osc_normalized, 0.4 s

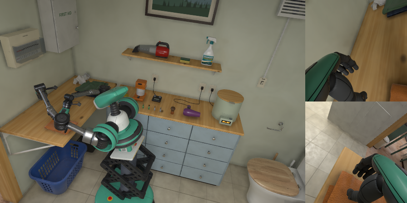R 491 78 936, 0 -6 -100, 0 100 -6, 38, tips 15 21 124, 21 73 125, 4 74 125, -13 74 122, -27 76 109. L 707 26 1065, 5 -4 -100, -70 72 -6, 56, tips 15 -11 124, 21 -82 125, 4 -82 125, -13 -83 122, -28 -85 109. Base. Camera -453 1136 2011, 20 -83 -52, -95 -30 10

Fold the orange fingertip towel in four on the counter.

[-0.003, 0.027, -0.020, -0.004, -0.004, 0.007, 0.23, 0.000, 0.000, 0.000, 0.000, 0.000, 0.000, 0.000, 0.000, 0.000, 0.000, 0.000, 0.000, 0.000, 0.000, 0.000, 0.000, 0.000, 0.000, 0.000, 0.000, 0.000, -0.17, 0.000, 0.000, 0.000, 0.000, 0.000, 0.000, 0.000, 0.000, 0.000, 0.000, 0.000, 0.000, 0.000, 0.000, 0.000, 0.000, 0.000, 0.000]
